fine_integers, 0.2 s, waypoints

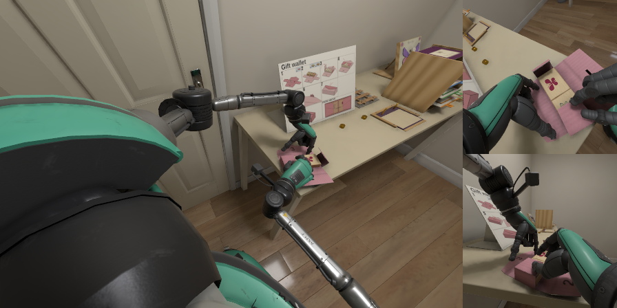R 492 166 55, 71 41 -57, 70 -43 56, 7, tips 15 31 124, 16 62 125, 6 44 75, -9 40 66, -22 39 60. L 571 187 28, -32 3 -95, -68 69 25, 67, tips 15 13 123, 15 -96 126, 7 -43 75, -10 -40 66, -21 -39 60. Base. Head 45 45. Camera 101 57 515, 43 50 -75, 70 -71 -7
49188,16561,5516,21594,16074,13933,685,1476,3093,12417,1559,6174,12549,635,4381,7452,-949,4002,6642,-2152,3865,6009,57124,18723,2754,11154,-26212,-2187,6736,1477,1255,12286,1506,-9645,12630,658,-4319,7461,-962,-4021,6636,-2127,-3884,5977,0,0,0,7804,7818

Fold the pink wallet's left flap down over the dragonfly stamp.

49300,16573,5418,21602,16080,13921,742,1481,3092,12516,1547,6219,12556,628,4388,7463,-949,4006,6650,-2137,3859,6008,57009,18855,2317,11178,-26097,-2385,6787,1478,1266,12306,1507,-9793,12530,660,-4320,7472,-969,-3951,6634,-2071,-3889,6012,8,5,-3,7782,7811
